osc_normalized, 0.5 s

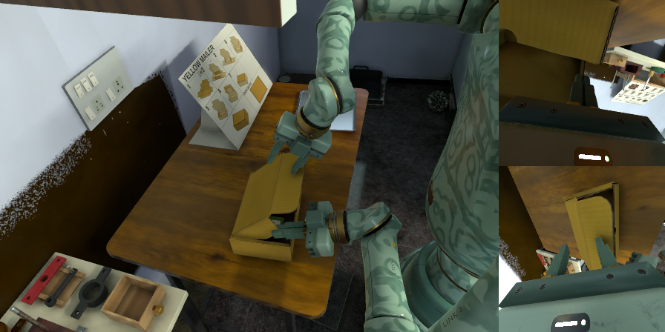R 466 14 202, 47 4 -88, -87 -11 -47, 49. L 450 135 105, 95 14 -28, -15 99 -3, 2. Base. Camera 295 527 730, 32 -64 -70, -93 -33 -13

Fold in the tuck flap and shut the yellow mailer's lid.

[0.025, 0.000, -0.164, 0.000, 0.000, 0.000, 0.09, 0.000, 0.000, 0.000, 0.000, 0.000, 0.000, 1.00, 0.000, 0.000, 0.000]
